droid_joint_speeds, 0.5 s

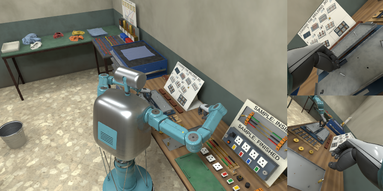R joints 100 106 -74 105 137 -72 -58, 391 -437 192, 15 21 -97, 55 79 26, 22, tips 15 29 124, 22 65 125, 4 65 125. L joints 90 52 -86 134 40 -64 61, 484 107 59, 15 -9 -99, -86 49 -17, 0, tips 14 -40 124, 21 -52 125, 4 -53 125. Torso joints 202. Base. Camera -764 -845 1198, 64 51 -57, 61 -79 -4

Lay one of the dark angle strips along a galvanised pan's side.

[0.00, 0.00, 0.00, 0.00, 0.00, 0.00, 0.00, 0.77, 0.000, 0.000, 0.000, 0.000, 0.000, 0.000, 0.000, 0.000, 0.000, -0.06, 0.00, -0.01, 0.01, -0.10, -0.03, 0.06, 1.00, 0.000, 0.000, 0.000, 0.000, 0.000, 0.000, 0.000, 0.000, 0.000, 0.000, 0.000, 0.000, 0.000]
